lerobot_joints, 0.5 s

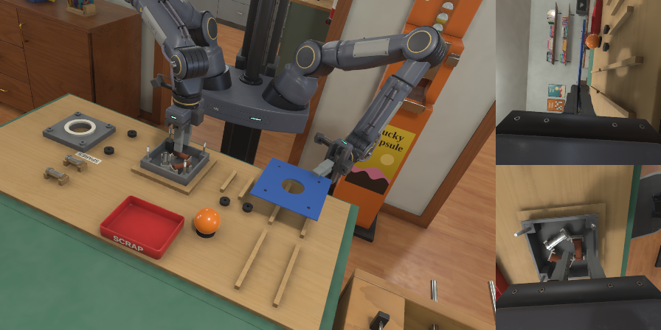R joints 11 50 41 93 -55 67 -27, 495 -97 72, 0 0 -100, -98 20 0, 29. L joints 50 47 15 118 -76 -65 86, 513 256 97, 85 -52 0, 0 0 -100, 3. Torso joints 537. Base. Camera 1283 116 634, -81 -3 -59, -17 97 18
{"right_j1.pos": 11.4, "right_j2.pos": 49.9, "right_j3.pos": 40.8, "right_j4.pos": 92.6, "right_j5.pos": -54.6, "right_j6.pos": 67.3, "right_j7.pos": -26.7, "right_grip.pos": 26, "left_j1.pos": 50.5, "left_j2.pos": 47.1, "left_j3.pos": 14.7, "left_j4.pos": 117.6, "left_j5.pos": -75.7, "left_j6.pos": -64.8, "left_j7.pos": 85.6, "left_grip.pos": 3, "t1.pos": 537.2, "forward.pos": 0.0, "left.pos": 0.0, "turn_left.pos": 0.0}

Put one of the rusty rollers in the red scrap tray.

{"right_j1.pos": 11.4, "right_j2.pos": 51.4, "right_j3.pos": 39.5, "right_j4.pos": 92.9, "right_j5.pos": -55.8, "right_j6.pos": 65.5, "right_j7.pos": -26.0, "right_grip.pos": 26, "left_j1.pos": 50.5, "left_j2.pos": 47.2, "left_j3.pos": 14.8, "left_j4.pos": 117.6, "left_j5.pos": -75.7, "left_j6.pos": -65.0, "left_j7.pos": 85.5, "left_grip.pos": 0, "t1.pos": 537.3, "forward.pos": 0.0, "left.pos": 0.0, "turn_left.pos": 0.0}
